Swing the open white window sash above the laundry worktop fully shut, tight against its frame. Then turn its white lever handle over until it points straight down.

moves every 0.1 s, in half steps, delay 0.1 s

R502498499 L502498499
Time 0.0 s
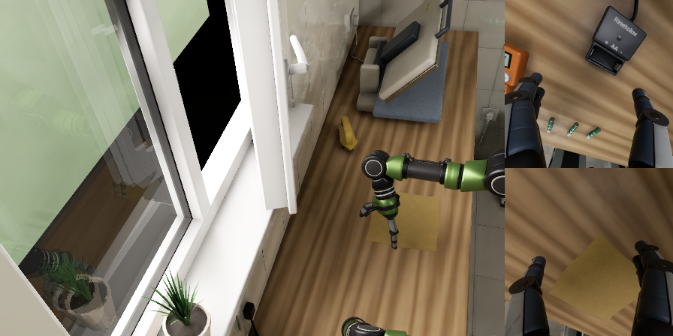C543 R561818506489599503452492587126t500425646i512574647m488574647e637745486 L525818401493600503491496600126t500575645i512426647m488426647e615753367

Rt500508503i500496502m500496502
Rt500537510i500481507m500481507
Rt500569507i500458510m500458510
Rt500592491i500446508m500446508
Rt500584475i500450502m500450502
Ri500468499m500468499
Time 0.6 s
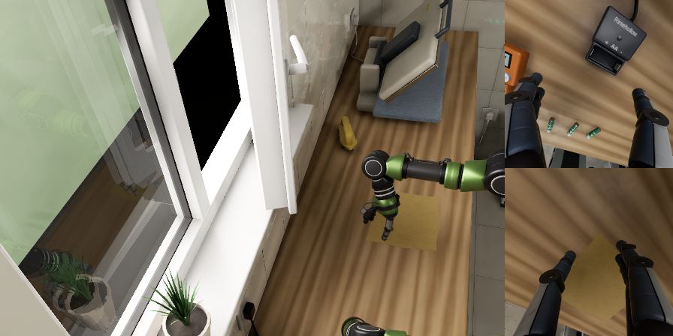C543 R561818506489599503452492587038t500486655i512541657m488541657e637745486 L525818401493600503491496600126t500575645i512426647m488426647e615753367

Rt500525483
Rt500516489i500486498m500486498
Rt500517488
R501492497501500504500t500517487i500489499m500489499
R500480496504498511500t500515488
R498462494508496521500t500517486i500490499m500490499
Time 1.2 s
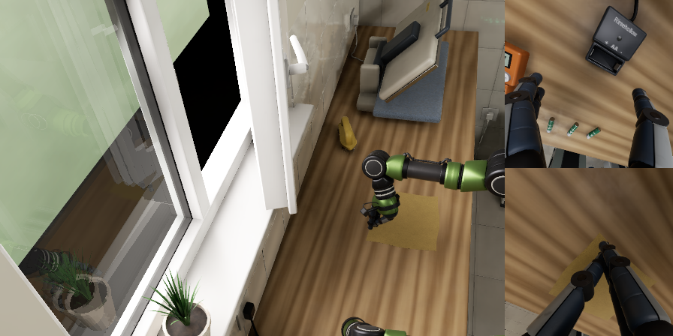C543 R561818506489599503452492587000t500521643i512525658m488525658e637745486 L525818401493600503491496600126t500575645i512426647m488426647e615753367

R495446493511494530500i500492499m500492499
R492428490513492536500t500519484i500491499m500491499
R491414488517490541500t500519484
R489400487518488542500t500520482
R486390486518486544500i500492499m500492499
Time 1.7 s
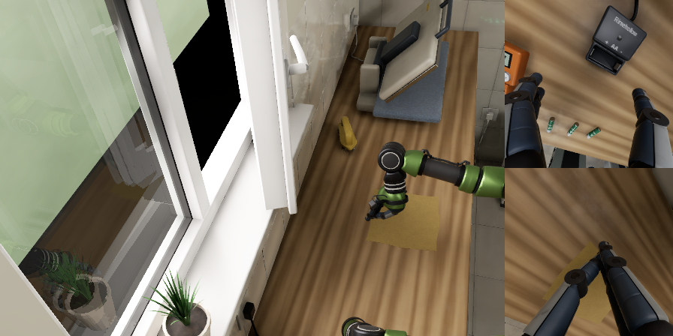C543 R559805505466593511452473583000t500520643i512523658m488523658e648751481 L525818401493600503491496600126t500575645i512426647m488426647e615753367

R484380485516486543500t500518485
R483372483518484542500t500517485
R483368483518484542500t500518484i500493499m500493499
R483364483518484542500t500518484
R483364483517486541500
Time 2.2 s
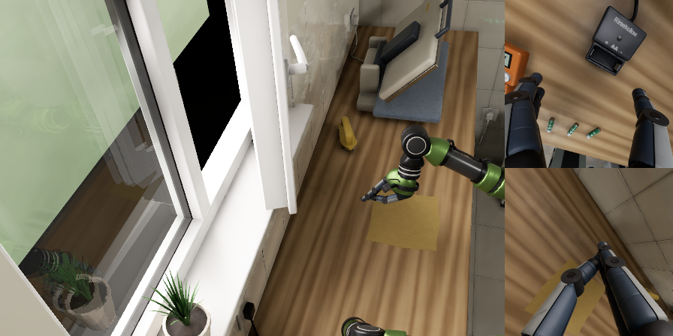C543 R555781502440579516455451574000t500518643i512522658m488522658e657755476 L525818401493600503491496600126t500575645i512426647m488426647e615753367

R482364485517486541500t500518483i500495500m500495500
R482364485518486538500
R481364484518486538500
R481364484519486535500i500495499m500495499
R481364484519486535500t500516485i500496500m500496500
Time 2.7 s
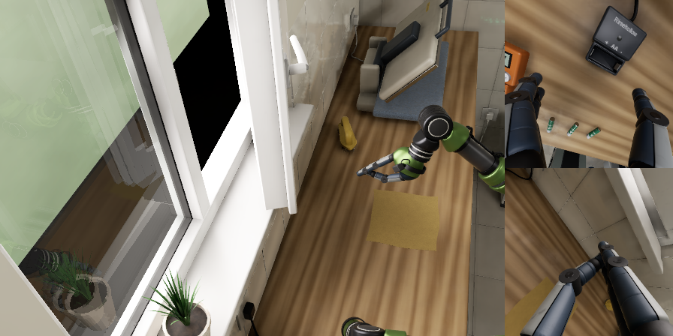C543 R550750498418554517466429561000t500520641i512523658m488523658e657755475 L525818401493600503491496600126t500575645i512426647m488426647e615753367

R481364484519486535500t500516485i500498500m500498500
R481364484518486536500t500515485
R481364484517486534500t500514486
R481364484519486534500i500494500m500494500
R482364485521488533500t500513488i500495500m500495500
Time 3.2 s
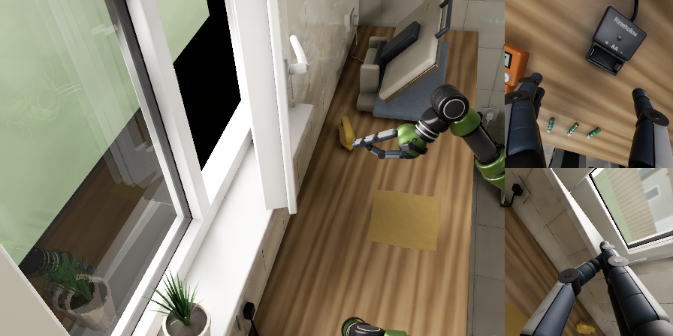C543 R545721495406530514480414548000t500521639i512525658m488525658e651753477 L525818401493600503491496600126t500575645i512426647m488426647e615753367

R479364484521488533500t500513488
R479364484521488533500i500496500m500496500
R479364484520488531500t500513488i500495500m500495500
R480364486520488531500
R478364487519490529500t500512489
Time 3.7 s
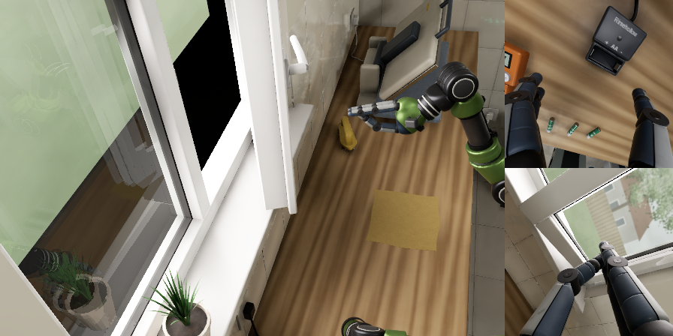C543 R540695492401508509495406535000t500520639i512524658m488524658e638747480 L525818401493600503491496600126t500575645i512426647m488426647e615753367

R476364486521490528500i500495500m500495500
R474364486520490527500
R474364486522490526500
R472364487522490524500t500512490i500497500m500497500
R472370487521490522500i500498500m500498500
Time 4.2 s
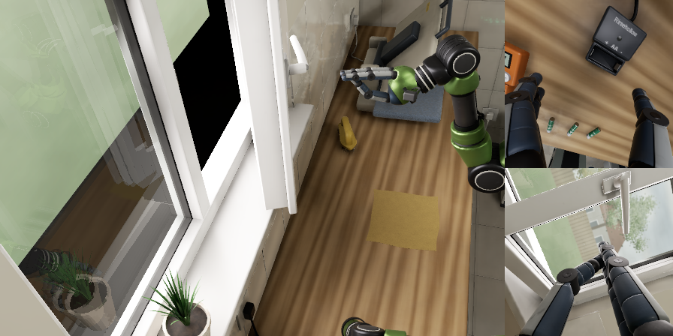C543 R534664489401486500514403519000t500520639i512523658m488523658e623736483 L525818401493600503491497600126t500575645i512426647m488426647e615753367

R471378490521490518500
R473394491520492514500t500511490i500496499m500496499
R476412494517494513500t500511491
R481434494514494510500i500497499m500497499
R486452497511496507500i500497499m500497499
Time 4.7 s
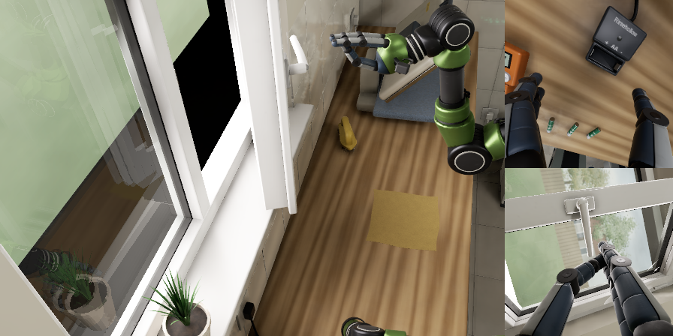C543 R527641487403476491524403507000t500520639i512523657m488523657e609721486 L525818401493600503491496600126t500575645i512426647m488426647e615753367

R493470498i500497499m500497499
R497484499
Ri500495498m500495498
Ri500496499m500496499
Ri500494498m500494498
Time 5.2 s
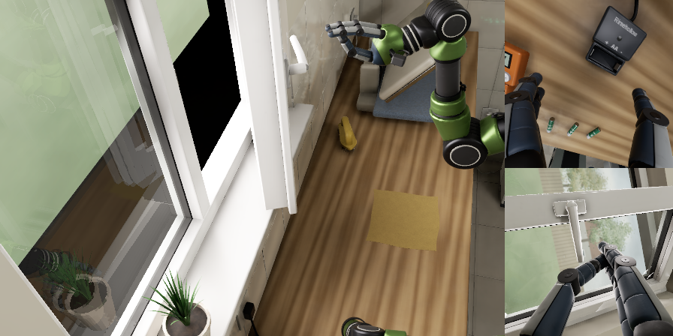C543 R525636486404474489526403503000t500522638i512522656m488522656e605716487 L525818401493600503491496600126t500575645i512426647m488426647e615753367

Rt500509493i500496499m500496499
hold
R504498500
R506498500
hold
R506498500
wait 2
R503498501
R489500506t500508494i500496499m500496499
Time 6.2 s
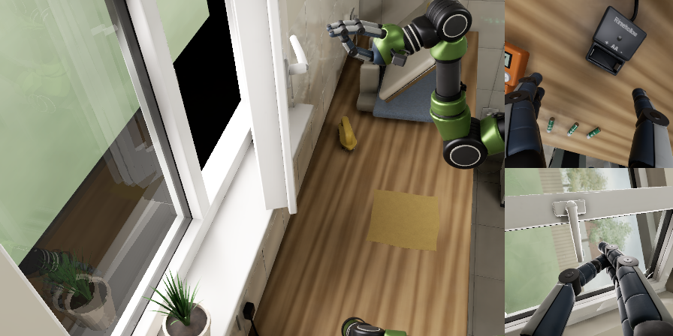C543 R526636486404474489526403503000t500523638i512522656m488522656e605716487 L525818401493600503491496600126t500575645i512426647m488426647e615753367

R471500513501500497500
R449502519502500493500
R434502522501500491500
R430504519501500491500
R437502515501500491500t500508493
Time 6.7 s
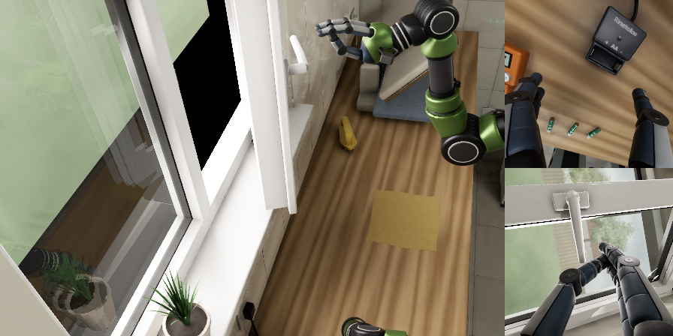C543 R518636489403477488523403503000t500523638i512523655m488523655e604713488 L525818401493600503491496600126t500575645i512426647m488426647e615753367

R447500507i500495500m500495500
R456498501500502494500
R455500493500508496500
R449498489501514497500i500495499m500495499
R435498486500522500500
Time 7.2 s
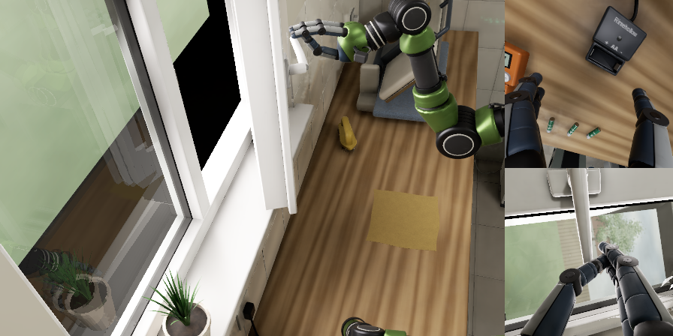C543 R506637491402482489518402502000t500523638i512523656m488523656e600707488 L525818401493600503491497600126t500575645i512426647m488426647e615753367

R418500485500528500500
R401502485500534500500t500509492
R391502489499536498500t500511491
R399502492500534500500t500512490
R412502498500532500500t500513489
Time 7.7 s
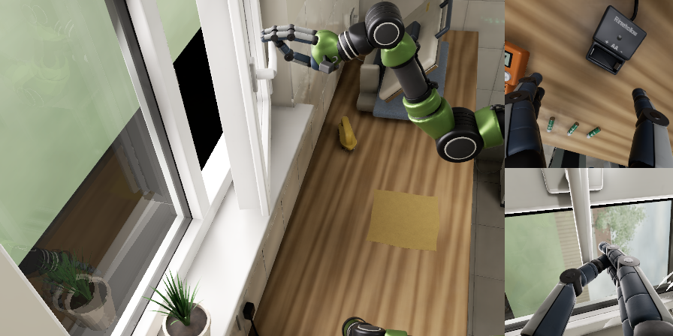C543 R492637489402482506518402499000t500524637i512523656m488523656e595700477 L525818401493600503491497600126t500575645i512426647m488426647e615753367

R432500501500526500500t500514488i500494499m500494499
R450496503500520500500
R467494504500516500500t500511491
R476496505501512502500t500507494
R482498504501508502500t500506495i500493498m500493498
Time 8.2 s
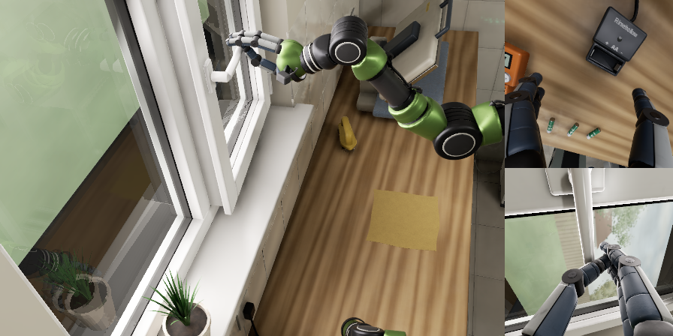C543 R474637489405483526516401495000t500526637i512525656m488525656e591691471 L525818401494600503491496600126t500575645i512426647m488426647e615753367

R485500506500506500500
R485500506500506500500t500508494
R487500505t500509492
R489500504498506501500t500510491
R489500504t500511490
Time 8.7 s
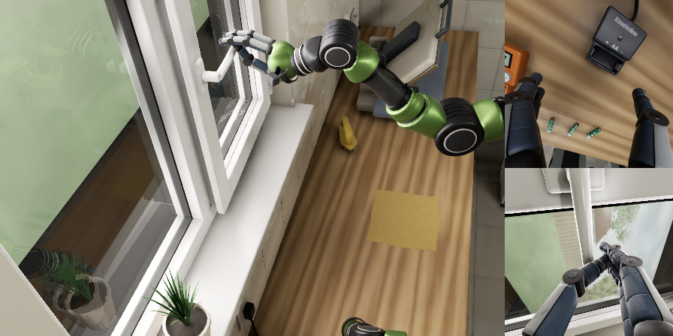C543 R470637490406482531517402494000t500526637i512524655m488524655e590687469 L525818401493600503491496600126t500575645i512426647m488426647e615753367

R491498503500504500500t500512489
R491498503500504500500
hold
hold
R501500502
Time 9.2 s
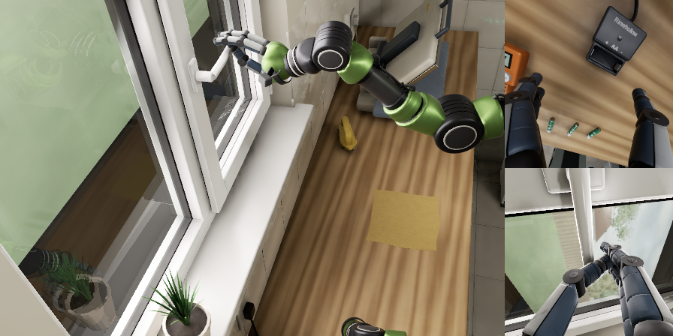C543 R467637490407482534517402494000t500527636i512525655m488525655e589684469 L525818401493600503491496600126t500575645i512426647m488426647e615753367

hold
Rt500512490
hold
R503502503
R502510506500496500500
R499518509500494500500i500492498m500492498
R495530510
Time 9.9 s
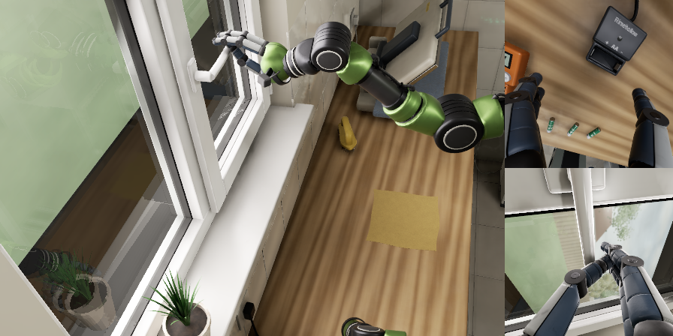C543 R467637490407482533517402494000t500528636i512526655m488526655e589684469 L525818401493600503491496600126t500575645i512426647m488426647e615753367

R490542508496496501500
R489556504486496503500t500510491
R485566499475494507500
R479570495465494509500
R471570491457492510500t500507493m500486498
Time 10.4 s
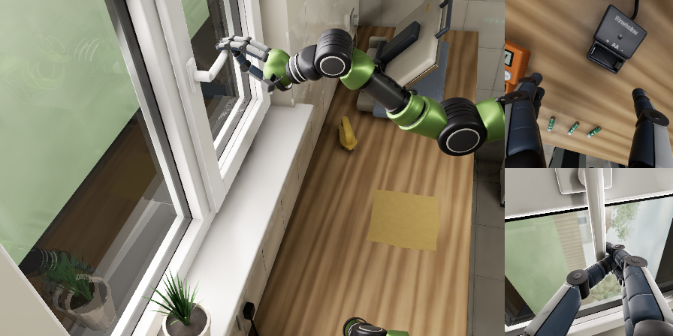C543 R468642490407480531521402500000t500533633i512530654m488531654e590689470 L526818401493600503491496600126t500575645i512426647m488426647e615753367

R471574485452490509500t500504496i500482498m500479498
R470578481450490508500t500501499i500477498m500467496
R466578478450488508500t500497502i500473497m500461495
R464576473450488508500t500496503i500470497m500459494
R460574468448488509500t500497503i500468496m500459494
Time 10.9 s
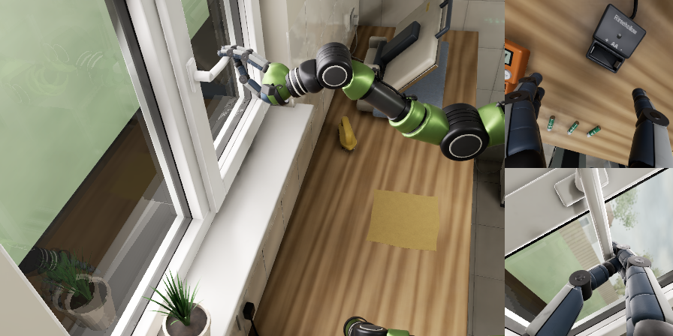C543 R466648488408479532530409528000t500537629i512537655m488542655e592694471 L526817401493600503492496600126t500575645i512426647m488426647e615753367

R456570463448486509500i500466495m500455492 L492506501
R454570455450486508500t500499502i500460492m500455492 L489508500
R452566450450484508500i500462492 L489508498
R450562444450484508500t500500501m500462494
R449558438450484508500t500501500m500462492
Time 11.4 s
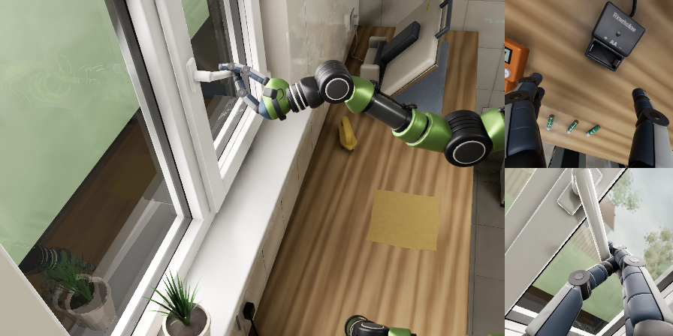C543 R465654483408478533538428558000t500536630i512532655m488537655e594699470 L527817402493600503492497600126t500575645i512426647m488426647e615753367

R452552433450484508500t500499502
R451544431452484509500t500497502
R452538428452482509500t500497502
R453530426454484508500t500498502
R455524423455484510500t500499502
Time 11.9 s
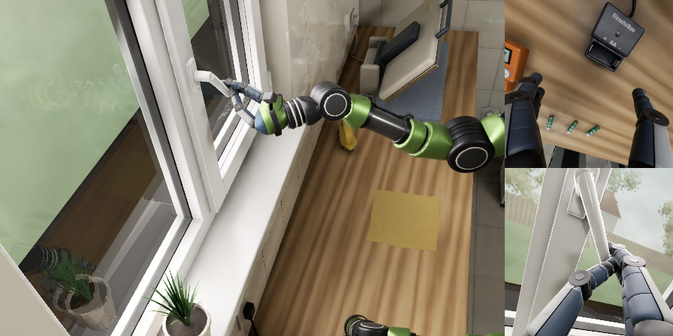C543 R462659475408480534539460583000t500536629i512530655m488534655e595702468 L527817402493600503492497600126t500575645i512426647m488426647e614753367

R455516425459484509500
R458510426463484509500t500499501
R462504431467486508500t500500501
R466502436475488507500t500502499m500464493
R471500445481488505500t500504497m500464493 L492506496
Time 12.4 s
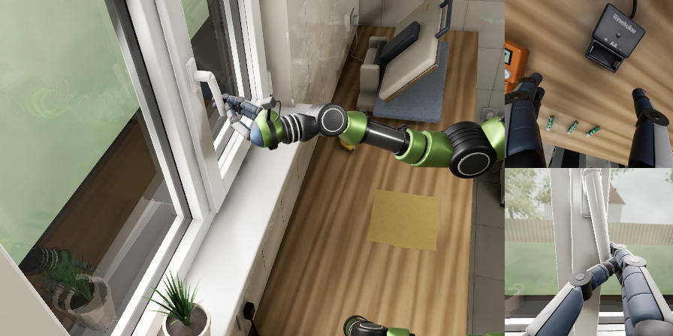C543 R459661466408482534536490593000t500537629i512532655m488533655e595702464 L526817402493600503491497600126t500575645i512426647m488426647e614753367

R473498450488490502500t500504496
R476498451i500464493
R478498451t500504496
R478498453
R480498456
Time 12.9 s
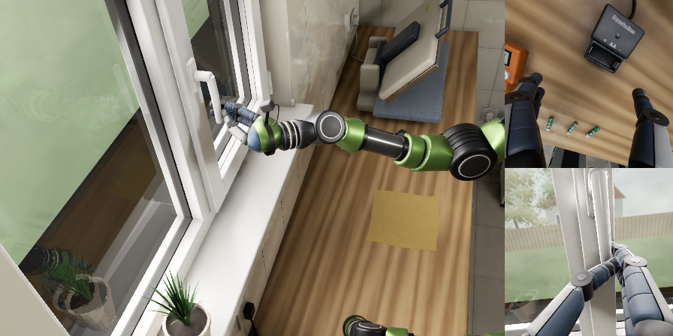C543 R458661462408482534535501594000t500538629i512534655m488533655e595702461 L526818402493600503491497600126t500575645i512426647m488426647e614753367

hold
hold
R485498482t500503496
R488498502
R492498524
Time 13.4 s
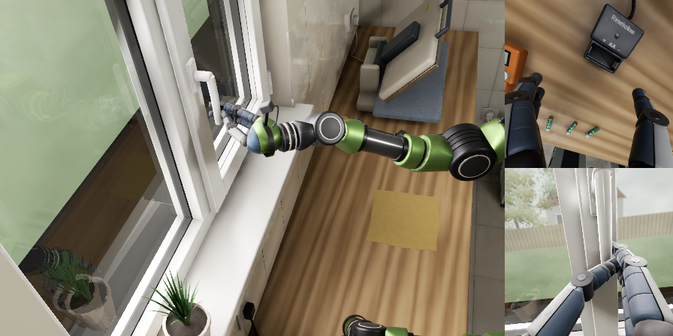C543 R458661461408482534534501594000t500538629i512534655m488533655e595701461 L526818402493600503491497600126t500575645i512426647m488426647e614753367

R496498542t500504496
R509500552 L497502499
R525502557t500503497i500475495m500481497 L499500503
R559506544t500502499i500487497m500488498 L500500506
R594506523t500501500i500490498m500490498
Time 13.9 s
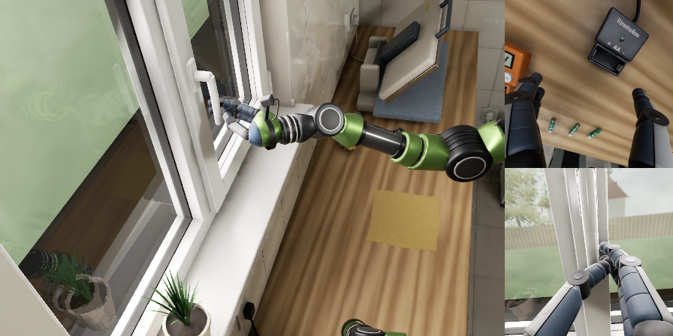C543 R458662467407483532532500595000t500533633i512524655m488525655e596705466 L525818400494600503491496600126t500575645i512426647m488426647e615753367

R625510499i500490498 L508494505
R634514481t500500501i500489498 L511494500
R626520471 L507496495
R604524470
R575524477 L496500495
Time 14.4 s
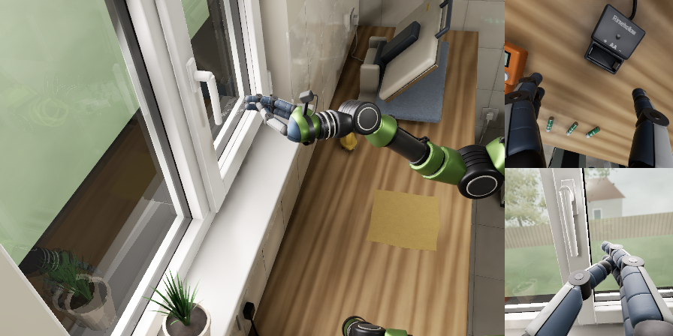C543 R481665469407483531532500595000t500534633i512527655m488528655e609724467 L526818402493600503492496600126t500575645i512426647m488426647e616753367

R549520484
R530510493
L503498501
hold
hold
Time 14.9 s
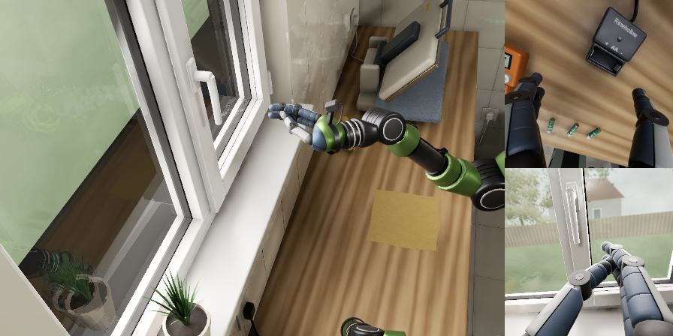C543 R491668466407483531532500595000t500534633i512527655m488528655e616732465 L525818401494600503491496600126t500575645i512426647m488426647e615753367

hold
Rt500500501
Rt500495505i500492498m500492498
Rt500469519i500507499m500507499
Rt500436524i500531496m500530496
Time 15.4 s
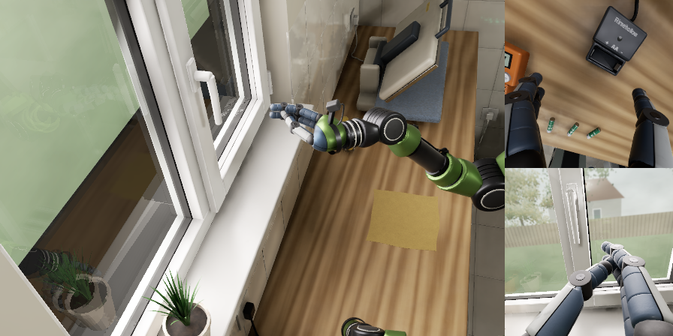C543 R491668465407483531532500595000t500534633i512528654m488529654e616732465 L525818401493600503491496600126t500575645i512426647m488426647e615753367

Rt500404518i500545492m500541493
Rt500413500i500545490m500544490
Rt500447492i500527492m500527492
Rt500473491i500511496
Rt500488495m500503499
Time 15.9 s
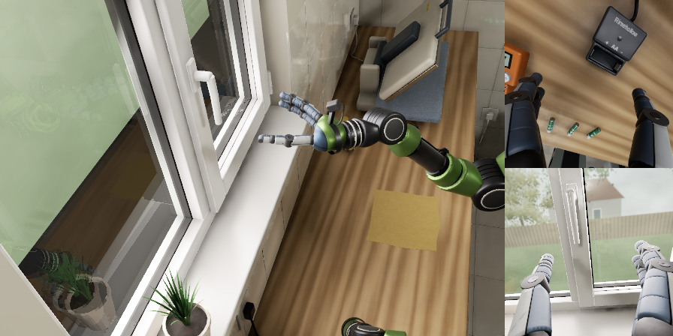C543 R491668465407483531532500595126t500432649i512575646m488575646e616732465 L525818401493600503491496600126t500575645i512426647m488426647e615753367

hold
Rt500497499i500499501m500499501
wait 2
Rt500501500
Ri500499500m500499500
Ri500499501m500499501
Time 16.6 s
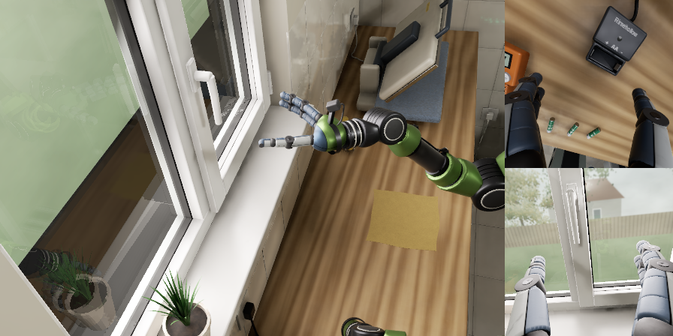C543 R491668465407483531532500595126t500424646i512575646m488575646e616732465 L525818401493600503491496600126t500575645i512426647m488426647e615753367

hold
hold
Ri500499500m500499500
hold
hold
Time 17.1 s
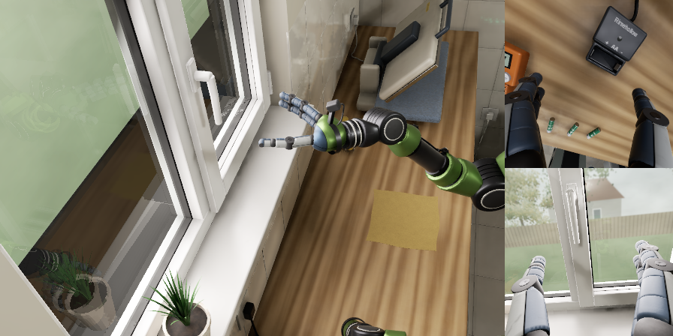C543 R491668465407483531532500595126t500424646i512574647m488574647e616732465 L525818401493600503491496600126t500575645i512426647m488426647e615753367

hold
hold
hold
hold
hold
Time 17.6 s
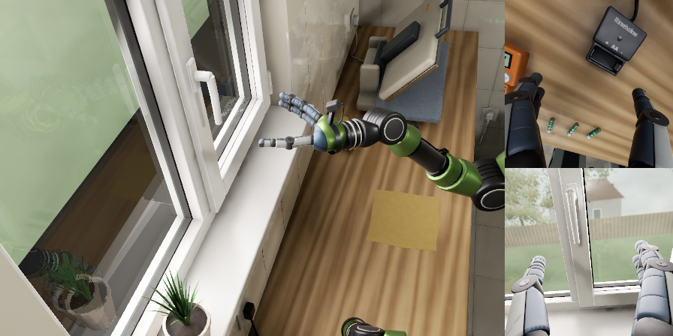C543 R491668465407483531532500595126t500424646i512574647m488574647e616732465 L525818401493600503491496600126t500575645i512426647m488426647e615753367

done
